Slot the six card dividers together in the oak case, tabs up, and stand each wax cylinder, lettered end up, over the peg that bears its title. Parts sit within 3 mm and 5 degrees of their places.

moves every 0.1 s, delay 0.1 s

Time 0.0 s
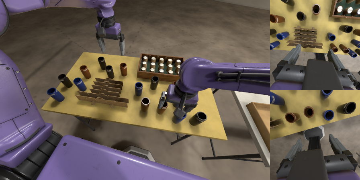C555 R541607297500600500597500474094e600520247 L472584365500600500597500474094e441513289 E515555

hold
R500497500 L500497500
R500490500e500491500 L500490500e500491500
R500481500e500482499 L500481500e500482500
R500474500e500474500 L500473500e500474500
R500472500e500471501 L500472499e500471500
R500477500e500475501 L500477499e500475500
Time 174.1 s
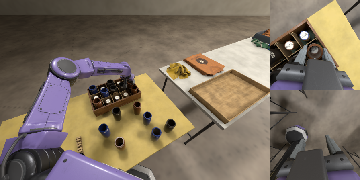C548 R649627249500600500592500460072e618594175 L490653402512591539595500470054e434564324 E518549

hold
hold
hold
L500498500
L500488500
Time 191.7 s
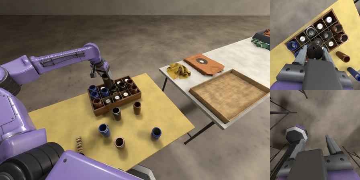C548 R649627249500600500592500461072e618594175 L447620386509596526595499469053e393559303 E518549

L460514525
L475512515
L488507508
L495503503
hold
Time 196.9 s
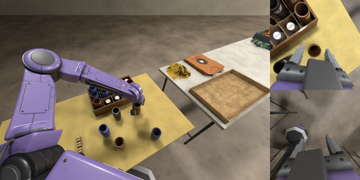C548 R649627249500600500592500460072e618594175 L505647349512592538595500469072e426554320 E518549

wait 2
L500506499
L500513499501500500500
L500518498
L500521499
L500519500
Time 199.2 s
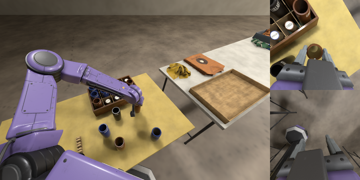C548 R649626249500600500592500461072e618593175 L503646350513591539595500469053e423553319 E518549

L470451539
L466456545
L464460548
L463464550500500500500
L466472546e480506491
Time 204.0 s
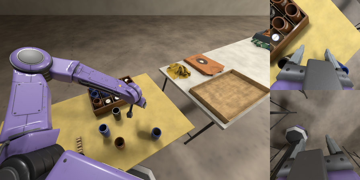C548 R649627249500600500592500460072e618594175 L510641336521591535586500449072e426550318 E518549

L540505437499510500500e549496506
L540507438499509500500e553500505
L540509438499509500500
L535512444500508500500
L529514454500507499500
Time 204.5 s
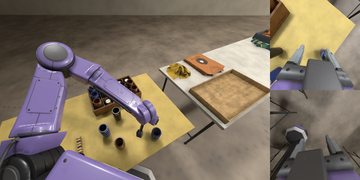C548 R649627249500600500592500460072e618594175 L525643312524591532579501439072e447549320 E518549

L520513468
hold
L504505492
hold
hold
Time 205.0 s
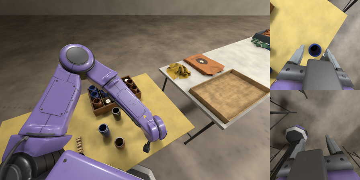C548 R649627249500600500592500461072e618594175 L532647302527591531576500435072e456551319 E518549

hold
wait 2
L501506500
L502513500499500501500
L502519499
L501521499e508516504
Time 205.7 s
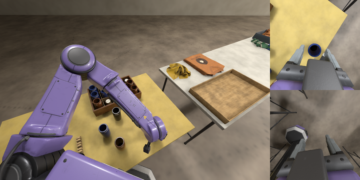C548 R649627249500600500592500460072e618594175 L532649302527591531576500435072e458552320 E518549

L500519499
L500517500
hold
hold
hold
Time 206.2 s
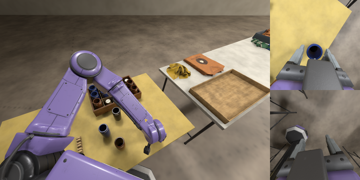C548 R649627249500600500592500460072e618594175 L532656302526592530576500435072e459557321 E518549

hold
L499500500
hold
L499500500500500500477
hold
hold
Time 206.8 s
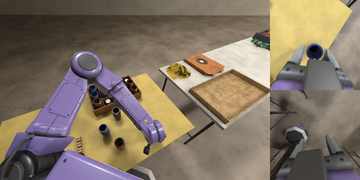C548 R649627249500600500592500460072e618594175 L532656302526592530576500435054e459557321 E518549

L500500500500500500493
L500498500
L500488501
L499474503
L494460514500498500504e474475496
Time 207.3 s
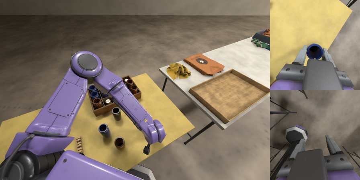C548 R649627249500600500592500460072e618594174 L532654302526592530576500435054e458555320 E518549

L488451527500497500500e459473496
L481452543500495500500e448478496
L476457554500495500500e443484496
L473465562500494500500e444492496
L471472566500494500500e447498495
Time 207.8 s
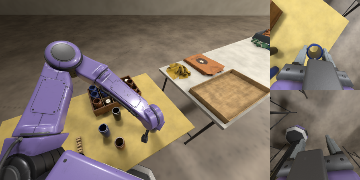C548 R649627249500600500592500461072e618594175 L527638315525592531579500438054e440547319 E518549

L470477568500493500500e452503495
L469481570500493500500e458506495
L469483570501493500500e464508495
L469484571501493500500e470509496
L469485571501492500500e475509496
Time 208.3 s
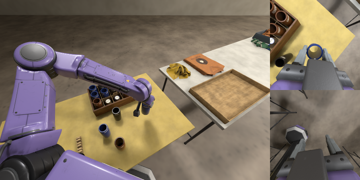C548 R649627249500600500592500460072e618594175 L516630341522592533584500445054e424549317 E518549

L468485571500492500500e481509497
L468485570500492500500e486510499
L468484570500492500500
L469484570501493500500
L469485571501493500500
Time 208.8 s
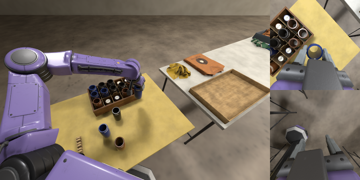C548 R649627249500600500592500461072e618594175 L504624368519592535589500454054e418553317 E518549

L469485571501493500500e504510505
L469486571501493500500e510510507
L469488570501493500500e514513509
L468490570501493500500e520514511
L469496570501493500500e527518513
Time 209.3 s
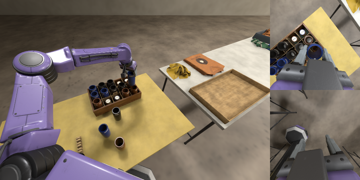C548 R649627249500600500592500460072e618594175 L492619394515592537592500462054e422557320 E518549

L470503568501494500500e533522514
L476513555501495500500e532524513
L483519539
L491517522501498500500
L496511510
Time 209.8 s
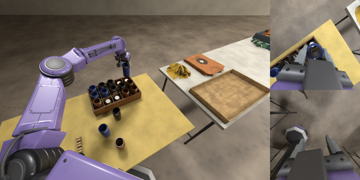C548 R649627249500600500592500460072e618594174 L482622416513592538595500468054e433565324 E518549

hold
hold
hold
L500500500
hold
hold
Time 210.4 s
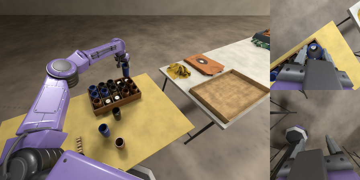C548 R649627249500600500592500460072e618594174 L482624418513592538595500469054e434566324 E518549

L500511500
L500524500
L500539500
L501547501
L501549500
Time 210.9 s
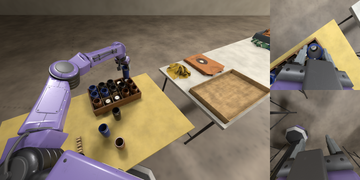C548 R649627249500600500592500461072e618594175 L482633418513592538595500469054e435569325 E518549

L500547500
Re500499500 L500543499e507523502
L500539499e506521501
L500532500e506519501
L500525500e505515501
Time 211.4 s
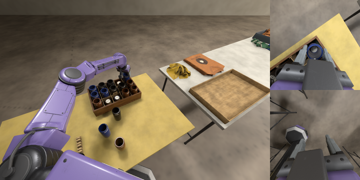C548 R649627249500600500592500460072e618593174 L482649418513592538595500469054e437577325 E518549

L500515500
hold
hold
hold
hold
L500501500499500500518
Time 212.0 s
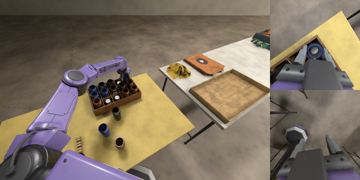C548 R649626249500600500592500460072e618593175 L482652418513591538595500469054e438579326 E518549

hold
hold
hold
L499498500
L499487500
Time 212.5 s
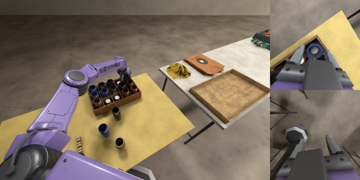C548 R649626249500600500592500460072e618593175 L482653418513592538595500469072e438579326 E518549

L498473498500499501500
L494459486498498501500
L489453470495497502500
L481457452492496502500e451459487
L475465438489495503500e446463482
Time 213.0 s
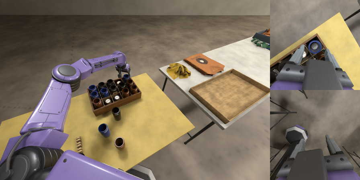C548 R649626249500600500592500461072e618593174 L480639412511593535596500471072e429569324 E518549

L470474430487494503500e444470478
L469480425486493504500e447475475
L469484423486493504500e450481473
L469487422485493504500e453485471
L469488421485493503500e455490470
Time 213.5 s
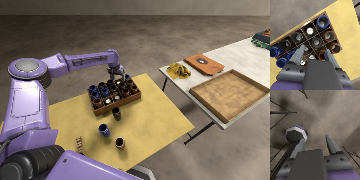C548 R649627249500600500592500460072e618593174 L468632385504598521598500479072e409559315 E518549

L469488421485493503500e456494468
L469489422485493502500e457499466
L470489424486494502500e459504465
L474491433488495502500e465507468
L480492445491497502500e471511473
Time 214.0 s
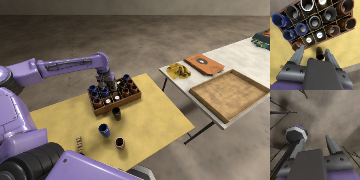C548 R649627249500600500592500460072e618593175 L457627356501600505599500488072e392559302 E518549

L487495464494498501500e482508482
hold
hold
L499500497
hold
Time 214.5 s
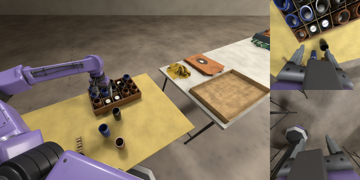C548 R649627249500600500592500460072e618593174 L454626347500600500599500489072e387561297 E518549

hold
B500500501
B501500507
B504500519
B506500533
R499500503 L498501501 B509500546
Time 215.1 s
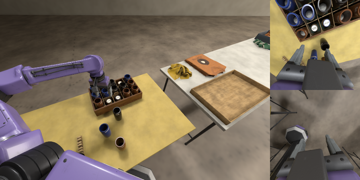C548 R649627250500600500592500460072e619594177 L454625347500600499599500489072e386561296 E518549

B511501558
B513501567
B514501574
L499500500 B515501577
R500500501 B515501580
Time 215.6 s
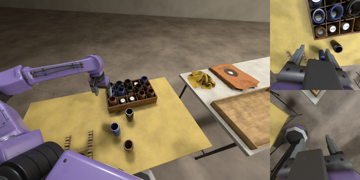C548 R649627250500600500592500460072e618593175 L453626347500600499599500490072e387561297 E518549

B515501578
B514501575
R499499500 B513501569
B512501561
B510501549
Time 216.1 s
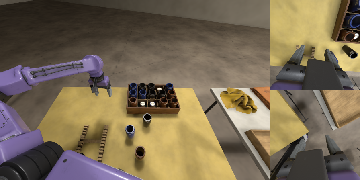C548 R649627250500600500592500460072e620593178 L453626347500600499599500489072e386561295 E518549

R500500498 B507500537
B504500523
R501500497 L501499499 B502500511
R501500497 L502499499
hold
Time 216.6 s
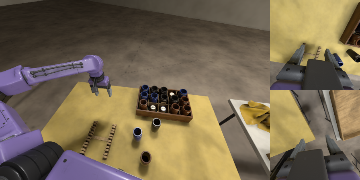C548 R649627250500600500592500460072e619593175 L453626347500600499599500489072e387561297 E518549

hold
hold
hold
hold
R497491504500498500500
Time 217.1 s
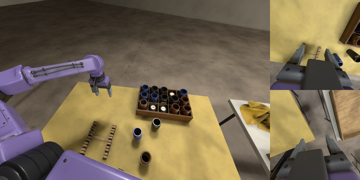C548 R649627249500600500592500460072e618593174 L454626347500600499599500489072e387561297 E518549

R492482510501495500500
R482481522502488499500
R471486534503482499500
R463494541503477499500
R459499543504475499500
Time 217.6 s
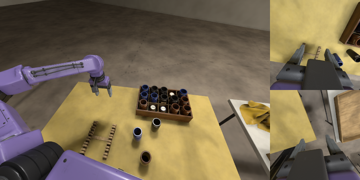C548 R642621258501600502597500475072e622590179 L454626347500600499599500489072e387561297 E518549

R458503541504474500500
R458505539504474500500
R459506536504474501500
R459507534505474501500
R459507531505474501500
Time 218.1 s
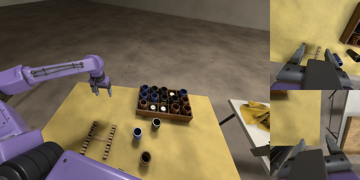C548 R627623273500600507600500509072e627586187 L454626347500600499599500489072e387561297 E518549

R458508529505474501500
R458508527505473501500
R457508525504473502500
R457508523504473502500
R457507521504474503500
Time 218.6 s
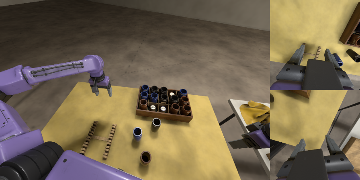C548 R610626283495599511591500543072e630581195 L454626347500600499599500489072e387561297 E518549

R457507519504474503500
R456507517504474503500
R456507515504474503500
R455507513504474503500
R455507510503474504500
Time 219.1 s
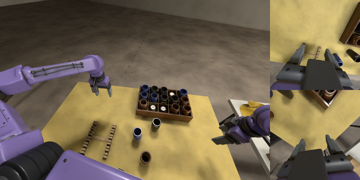C548 R594629290488598512571500570072e632574205 L454626347500600499599500489072e387561297 E518549

R454507508503473504500
R454507506503473504500
R454507504503473504500
R454507502502474504500
R454507500502474504500
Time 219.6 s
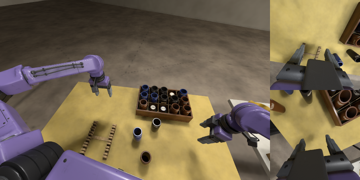C548 R577632292479597510543500591072e633568216 L454626347500600499599500489072e387561297 E518549

R453507498502474505500
R453507497502474505500
R452507494501474505500
R453507492501474505500
R452507490500474505500
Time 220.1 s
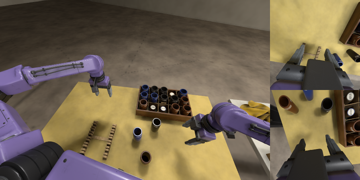C548 R559634290472596503510500600072e631564229 L454626347500600499599500489072e387561297 E518549

R452507488500474505500
R452507485500474504500e487499540
R452508483500474504500
R452508481499473504500
R451509480499473505500
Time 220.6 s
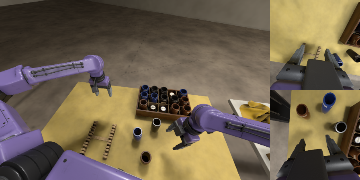C548 R541637285468594492475500597072e626563245 L454626347500600499599500489072e387561297 E518549

R450510477498474505500
R449511475498474505500
R449513472498474504500e470510546
R450515471498475504500e467514545
R456517473498478504500
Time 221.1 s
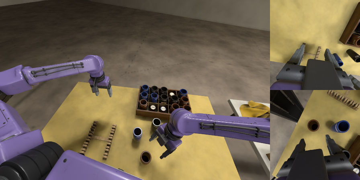C548 R522642276469592478444501583072e615565262 L454626347500600499599500489072e387561297 E518549

R465517478499482503500
R478513486499488502500
R489508492
hold
hold
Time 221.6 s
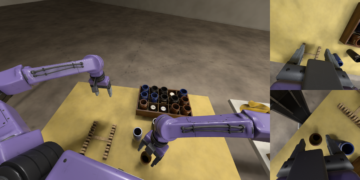C548 R513646270471591472431500572072e607569271 L454626347500600499599500489072e388561297 E518549

hold
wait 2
R501507500
R501514500
R501519500
R500521500
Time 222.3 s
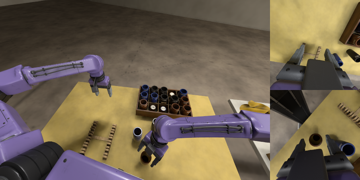C548 R513649270470591472431500572072e607570271 L454626347500600499599500489072e387561297 E518549

R500519500
R500517500e500511502
R500511500e502511500
R501507500501501500500e502507499
Re501504499
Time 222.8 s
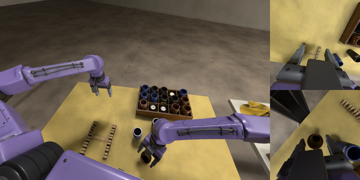C548 R513655270470591472431500572072e606575272 L454626347500600499599500489072e387561297 E518549

hold
R500500500
hold
R500500500500500500477
hold
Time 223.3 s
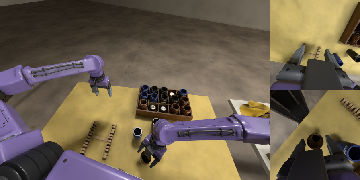C548 R513656270470591472432500573070e607575272 L454626347500600499599500489072e387561297 E518549

R500500500
R500500500500500500493
R500498500
R500487500
R501473502500501500504
R504456508500506500500
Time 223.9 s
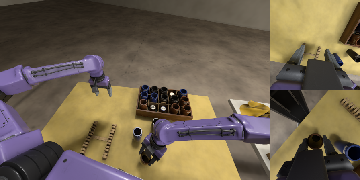C548 R513653270470591473432500573053e607573271 L454626347500600499599500489072e387561297 E518549

R508444515500513500500e516467480
R514441528500519500500e522468473
R520444539499523500500
R525454549499525501500
R529464555499526501500
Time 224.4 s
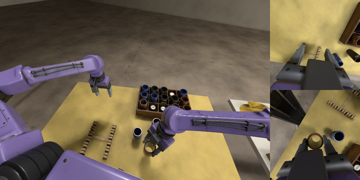C548 R519633281465591480450500587053e614561262 L454626347500600499599500489072e387561297 E518549

R531474558500526500500e513491480
R531482559500526500500e510495485
R532487559500526500500e507499490
R532492558500526500500
R532494557500526500500
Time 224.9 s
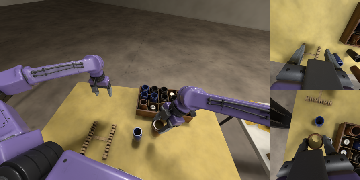C548 R530625303459591492482500598053e618559257 L454626347500600499599500489072e387561297 E518549

R531495557501527499500
R531495557501527499500
R531495557501527499500e496498504
R531495557500526500500e495501507
R532496557500526500500
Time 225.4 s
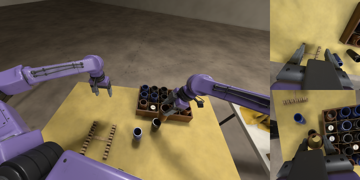C548 R542623325460591507517500599053e617558257 L454626347500600499599500489072e387561297 E518549

R533496557500526500500
R533496558501527500500
R534495559501527500500
R534495560501527500500e484501519
R536496562501527499500e481503522
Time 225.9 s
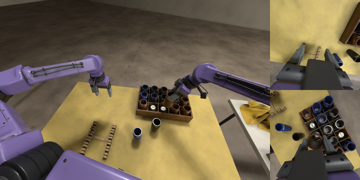C548 R555622347464591520550501587053e612557262 L454626347500600499599500489072e387561297 E518549

R537497564500526499500e477506524
R538499566501526500500e472509529
R537501565501525500500e468514531
R532505557501521500500
R525509544501516499500
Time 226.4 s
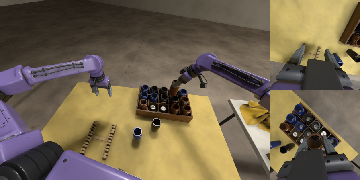C548 R569622371472591530575501566053e602561273 L454626347500600499599500489072e387561297 E518549

R516509528501510499500
hold
hold
hold
hold
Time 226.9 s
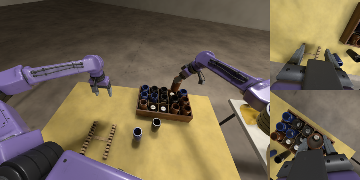C548 R573624378476591533581500559053e597564277 L454626347500600499599500489072e387561297 E518549

hold
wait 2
R500511499
R500523498
R500537498
R501546499
